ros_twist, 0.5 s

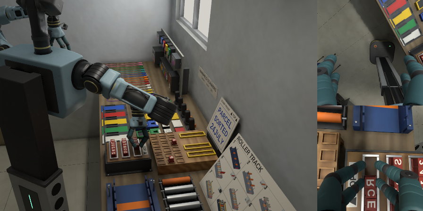R 232 -314 55, -42 -20 -88, -59 80 10, 14, tips 19 -15 131, 19 15 131, -19 16 131, -19 -16 131. L 352 213 394, 0 0 -100, 0 -100 0, 112, tips 19 66 131, 19 -66 131, -19 -66 131, -19 66 131. Base. Camera -768 -871 911, 79 36 -49, 42 -91 2

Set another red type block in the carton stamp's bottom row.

right_twist: {linear: {x: -0.004, y: 0.006, z: -0.014}, angular: {x: -0.12, y: -0.09, z: -0.01}}
right_gripper: {position: 0.014}
right_thumb: {thumb_x: 0.000, thumb_y: 0.000, thumb_z: 0.000}
right_index: {index_x: 0.000, index_y: 0.000, index_z: 0.000}
right_middle: {middle_x: 0.000, middle_y: 0.000, middle_z: 0.000}
right_ring: {ring_x: 0.000, ring_y: 0.000, ring_z: 0.000}
left_twist: {linear: {x: 0.000, y: 0.001, z: 0.000}, angular: {x: 0.00, y: 0.00, z: 0.00}}
left_gripper: {position: 0.112}
left_thumb: {thumb_x: 0.000, thumb_y: 0.000, thumb_z: 0.000}
left_index: {index_x: 0.000, index_y: 0.000, index_z: 0.000}
left_middle: {middle_x: 0.000, middle_y: 0.000, middle_z: 0.000}
left_ring: {ring_x: 0.000, ring_y: 0.000, ring_z: 0.000}
cmd_vel: {linear: {x: 0.000, y: 0.000}, angular: {z: 0.000}}
